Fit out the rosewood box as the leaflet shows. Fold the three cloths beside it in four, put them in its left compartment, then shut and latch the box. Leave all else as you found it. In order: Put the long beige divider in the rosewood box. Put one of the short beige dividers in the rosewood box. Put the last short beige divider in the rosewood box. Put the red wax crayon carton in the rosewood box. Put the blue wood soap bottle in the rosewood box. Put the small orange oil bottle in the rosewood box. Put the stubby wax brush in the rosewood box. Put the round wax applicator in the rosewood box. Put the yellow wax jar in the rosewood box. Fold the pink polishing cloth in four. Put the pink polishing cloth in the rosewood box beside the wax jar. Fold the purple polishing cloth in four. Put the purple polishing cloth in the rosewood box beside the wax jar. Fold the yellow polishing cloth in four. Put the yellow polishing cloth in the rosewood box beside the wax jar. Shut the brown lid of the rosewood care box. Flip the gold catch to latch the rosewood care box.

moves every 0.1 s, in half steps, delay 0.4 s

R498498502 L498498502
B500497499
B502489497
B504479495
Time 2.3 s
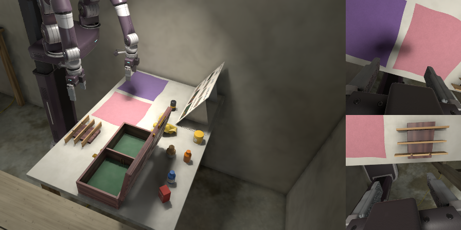C541 R402712523499600501478501402094e391587538 L462718589499600500479500402094e433606617

B505468493
B506458490
B508449487
B509443486
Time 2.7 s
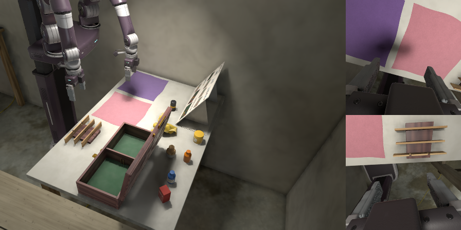C541 R401711521499600500478500403094e391587536 L462718586499600500478500402094e433606615

B509438485
B510435484
B510434484
B510436484
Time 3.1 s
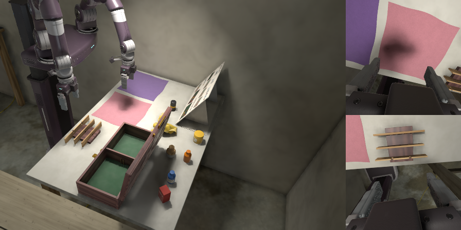C541 R397712501499600501475500403094e387587518 L459718564499600500475500403094e432606597

B509439485
B508443486
B507450488
B507458490
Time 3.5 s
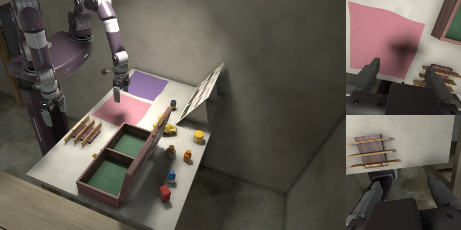C541 R389712472499600501470501405094e381587491 L454718532499600501471500404094e428606567

B505468492
B503479495
B502490498
hold
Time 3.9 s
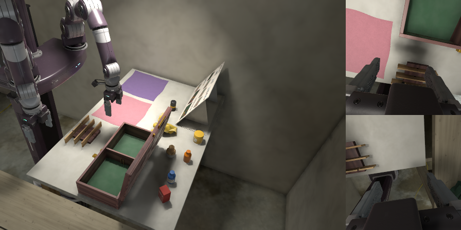C541 R381712448500600501467501406094e373587466 L449718506499600501467501406094e424605541

hold
hold
hold
hold
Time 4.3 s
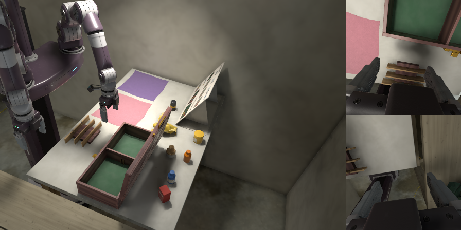C541 R379712440500600501465501406094e370586456 L447718497499600501466500406094e423605530

hold
hold
hold
R501502510500496500460 L498498512
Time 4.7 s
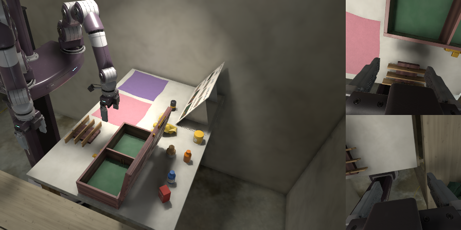C541 R379712440500600501465501406094e371587456 L447718497499600501466500406094e423606530

R504508516500490500460 L497496523
R510514527500480500460 L498496539
R516520540500474500472 L498494555
R519524548498468498500e528520512 L498494567e505488518
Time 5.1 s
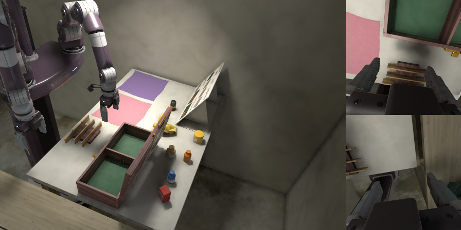C541 R379712441500600501466501406094e371587456 L447718498499600501466500406094e423606530

R520526550500466498500 L497494571e507478531
R520526550500466500500 L497494571e505480534
R520526550500466500500 L497492571
R518528550500464500500 L497494571
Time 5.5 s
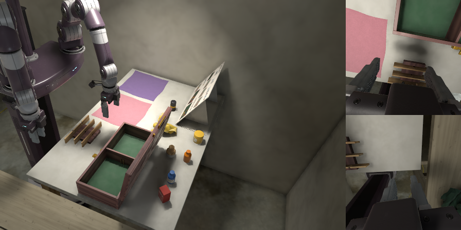C541 R382716446499600501480501402030e374589456 L447718506499600500466500406094e423603533

R518528550500464498500 L497494571
R520526550500466498500 L497494571500502498500
R520526552500466498500 L497494571
R520528552500466498500 L497494571
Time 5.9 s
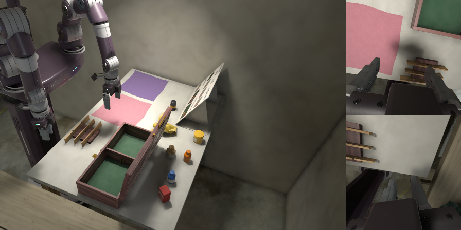C541 R386722456499600500505501400030e382594459 L447717521499600500466500406094e424598541

R520528550500464498500 L497494571
R519528548502464500500 L497494571
R520526550502466500500 L497494571
R518526550502466498500 L498494569
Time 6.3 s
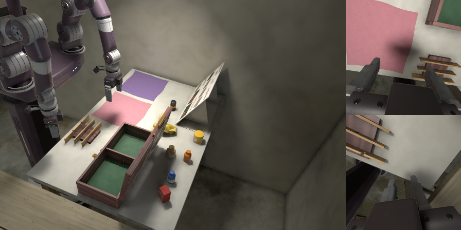C541 R390728466499600500530500405030e392600464 L446716535500600499465499406094e425595549

R518524550500466498500 L498494567
R514522553500464498500 L499494561
R514520554502464498500 L502494556
R511518557502466500500 L504494552
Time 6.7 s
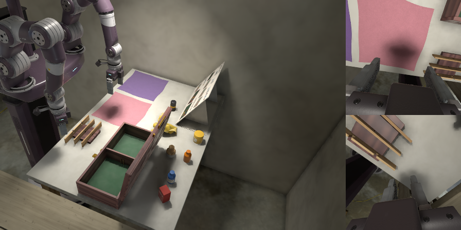C541 R395734476499600500553500415030e402606473 L445715549500600499465499406094e426592558

R509516557502466500500 L505492550
R507516558502464500500 L503492550502500500500
R507516558502464500500 L503494548
R506514556502466500500 L503494546
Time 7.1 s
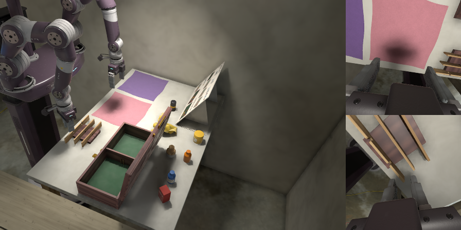C541 R398739487500600499572500431030e408612485 L446714562500600499465499406094e427590566

R505512550502470500500 L504494542
R503510536502478500500 L503494532
R504506524502486498500 L501494520
R502502512500492498500 L499496508
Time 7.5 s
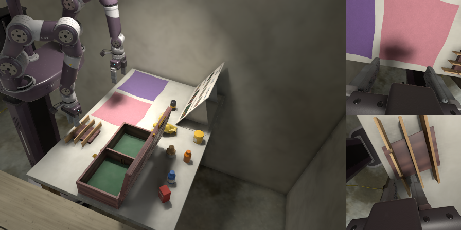C541 R399742499500600499587500451030e410615500 L447713572500600499465499406094e427589573

L498498502
hold
hold
hold
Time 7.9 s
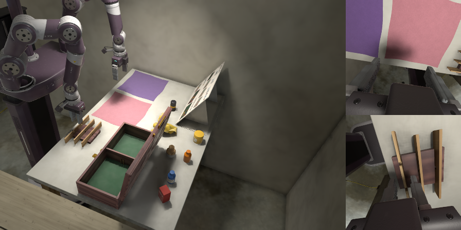C541 R401744506500600500593500464030e409618508 L447712578500600499465499406094e426589578

R498500498
L498498498
L496496499
hold
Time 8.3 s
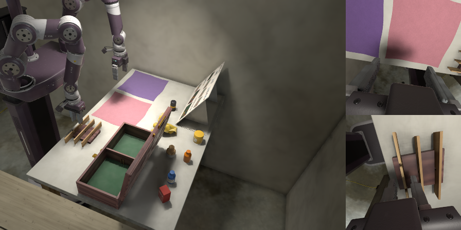C541 R401744506500600499594500465030e409618509 L447712578500600500465499406094e426589578

L498498498
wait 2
R497504496
R495512495502500500500
R495526493
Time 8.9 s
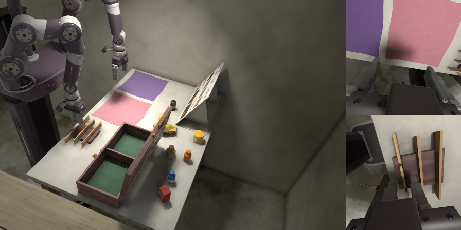C541 R401744506500600499594499465030e409618509 L447712578500600500465500406094e426588578

R493536491
R495542493
R495540495500500500500
R498532498
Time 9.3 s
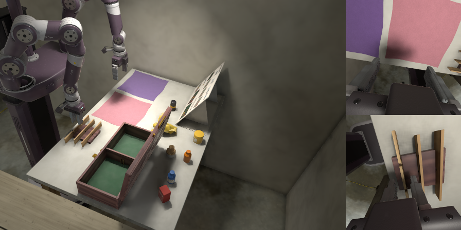C541 R400746506500600500594500465030e410619509 L447712578500600500465500406094e426589578

R498520498
hold
R498500500
hold
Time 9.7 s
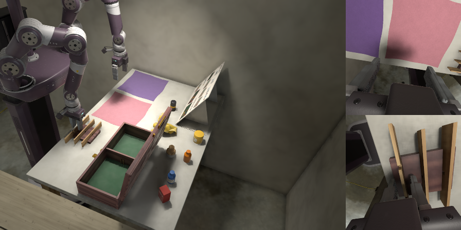C541 R400755504500600500594500465030e413628508 L447712578500600500465500406094e426589578

hold
hold
R498500498
R498500498500500500470
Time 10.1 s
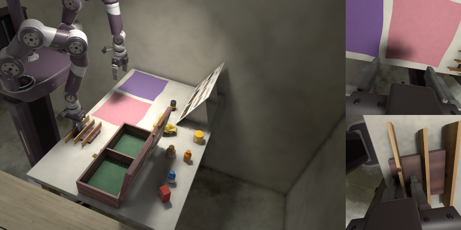C541 R400757504500600500594500465030e414631508 L447712578500600500465500406094e426589578

hold
hold
hold
hold
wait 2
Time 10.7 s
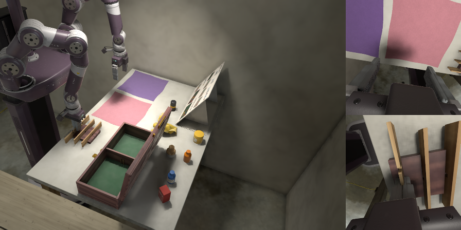C541 R400757504500600500594500465005e414631508 L447712578500600500465500406094e426589578

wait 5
R498498498
hold
hold
R496498501
hold
hold
Re518504501
Re533508505
Re542510508
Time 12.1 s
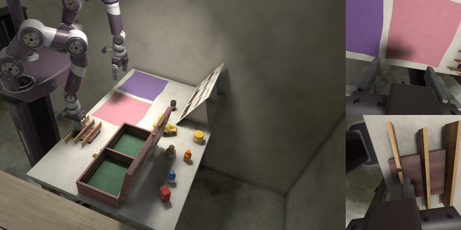C541 R399757504500600500594500465005e414631508 L447712578500600500465500406094e426589578

Re540510508
Re540510508
Re542510508
Re542512508
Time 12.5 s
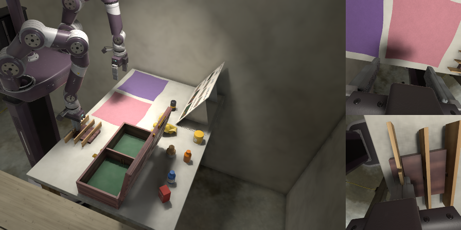C541 R399757504500600500594500465005e415631508 L447712578500600500465500406094e426589578

Re544514510
Re544510510
R498494498
R498488498
R498480498
R498472500
R500462500
R501456496
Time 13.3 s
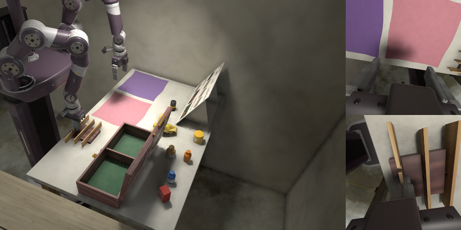C541 R399756504500600500594500465005e415631508 L447712578500600500465500406094e426589578

R510452486
R523450476
R537450462
R549452448
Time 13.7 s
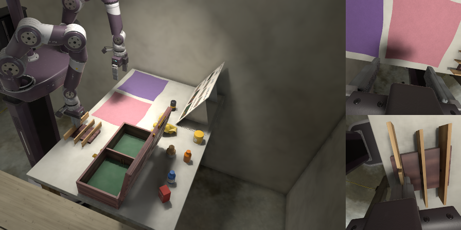C541 R400750504500600500594500465005e413625508 L447712578500600500465500406094e426589578

R553458437
R555464433
R554474427
R549482424
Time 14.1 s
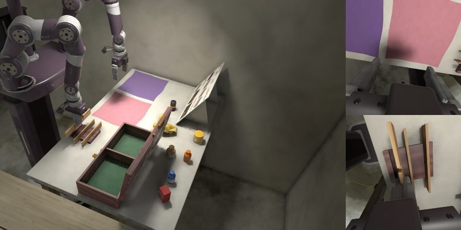C541 R406739498500600501594500465005e411614500 L447712578500600499465499406094e426589578

R540490431
R532492445
R527492453
R527494451
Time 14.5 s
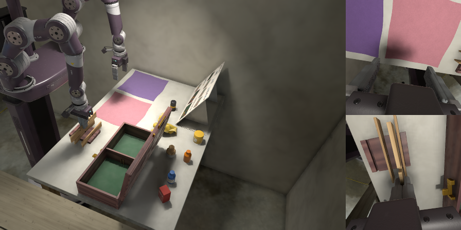C541 R417733484500600501594500465005e410606486 L447712577500600499465499406094e426589578

R533494436
R539494421
R542494415
R546496414
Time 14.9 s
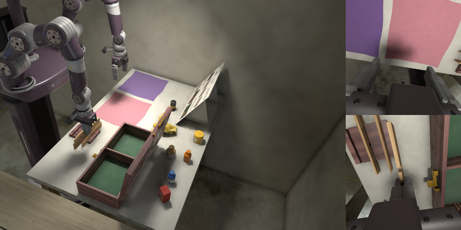C541 R423732473500600500594501465005e412606477 L447712577500600500465500406094e426589578

R548496416
R553498421
R560500428
R567502435
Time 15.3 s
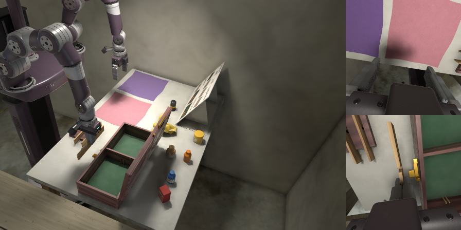C541 R432731457500600502594501465005e411607467 L447712577500600500465500406094e426589578

R570504439
R567508446e527548476 Le500500500
R552512458
R534516471
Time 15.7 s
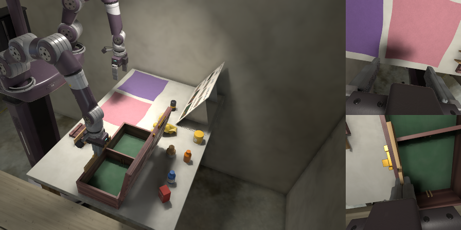C541 R444731441500600501594501465005e412613459 L447712577500600500465500406094e426588578

R516516485
R506510497
hold
hold
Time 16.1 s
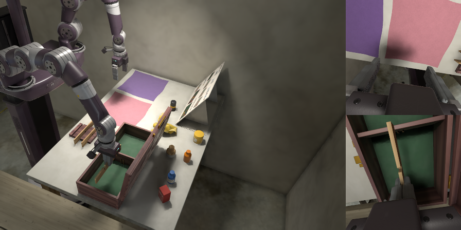C541 R457733431499600501594501465005e417622454 L447712577500600500465500406094e426588578

hold
L498498500
hold
hold
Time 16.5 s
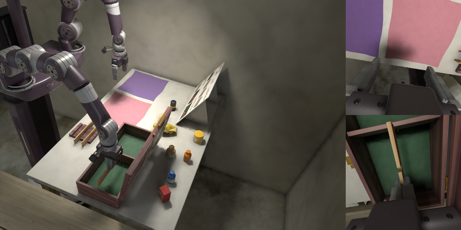C541 R459735430500600501594500465005e418626453 L447712577500600500465500406094e426588578

R498498502
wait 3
R498500500
R496502501
R496506499
R496510499
R498514498
R498514500
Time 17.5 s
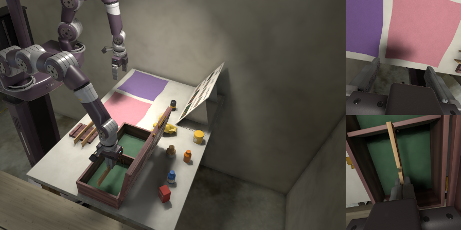C541 R459735430500600501594500465005e418626453 L447712577500600500465500406094e426588578

R498514500
R498512500
R498510500
hold
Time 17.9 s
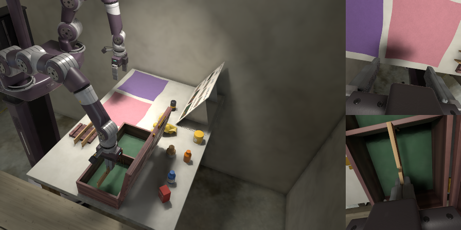C541 R458738430500600501594501465005e418628452 L447712577500600500465500406094e426588578

R498500500
hold
hold
R498502502
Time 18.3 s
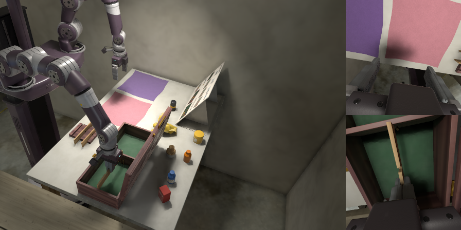C541 R458741430500600501594500465005e419631452 L447712577500600500465500406094e426588578

R500506502
R500512500
R498518500
R496520501
R498520500
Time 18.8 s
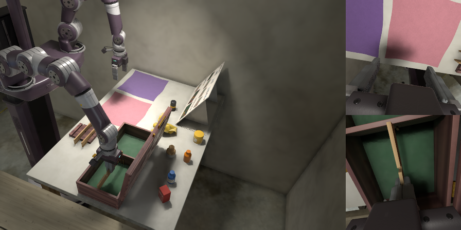C541 R458742430500600501594500465005e419631452 L447712577500600500465500406094e426588578

R498514500
R498508502
R498502502
hold
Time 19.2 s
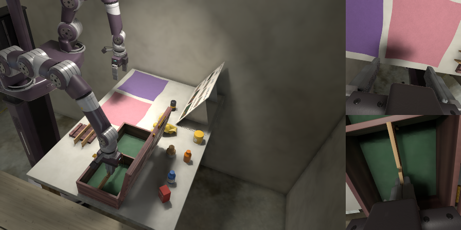C541 R458746430500600501594500465005e419634452 L447712577500600500465500406094e426588578

hold
R498500500
R498502500
R498504500
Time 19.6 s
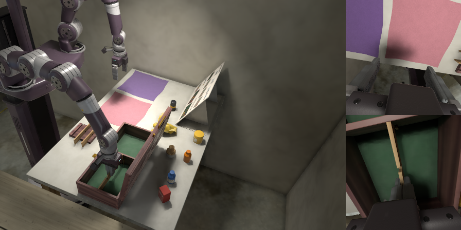C541 R458748430500600501594500465005e420636452 L447712577500600500465500406094e426588578

R498508500
R498510500
R500510500
R500508500
R498508500
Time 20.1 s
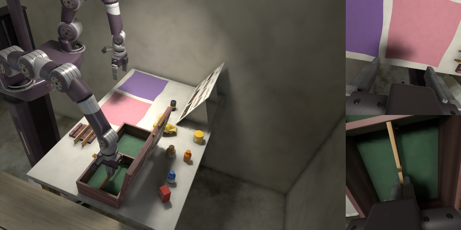C541 R458749430500600501594500465005e420637451 L447712577500600500465500406094e426588578

R498506502
R498504502
hold
hold
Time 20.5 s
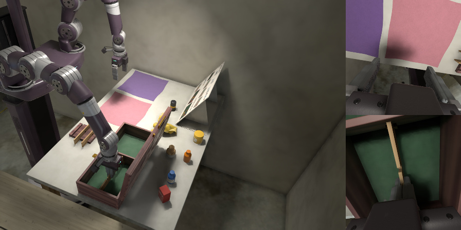C541 R458751430500600501594500465005e420639451 L447712577500600500465500406094e426588578

R498498500
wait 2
R498500500
R498502500
R498506500
R498510500
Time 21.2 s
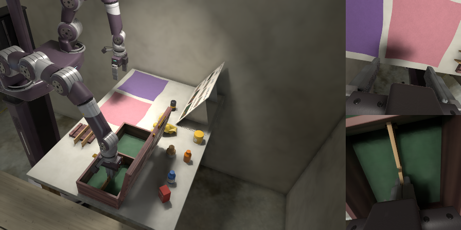C541 R458752430500600501594500465005e420641451 L447712577500600500465500406094e426588578

R498514500
R498514502
R498512502
R500508500
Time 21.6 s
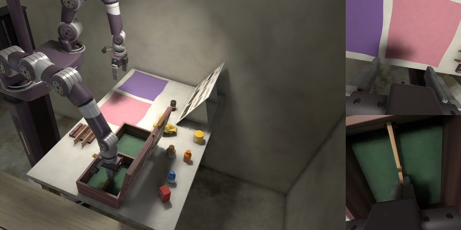C541 R458754430500600501594500465005e420641451 L447712577500600500465500406094e426588578

R498506500
R498506500
hold
hold
